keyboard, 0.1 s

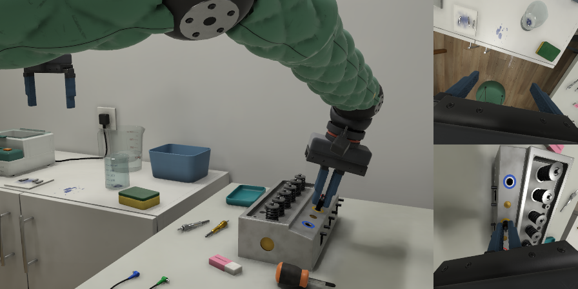R 206 275 795, -24 97 11, -96 -25 10, 11. L -414 114 1062, 0 100 0, 93 0 -36, 110. Camera 1182, 0 20 98, 100 0 0

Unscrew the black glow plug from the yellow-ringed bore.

R> i3 q10 l1 x11
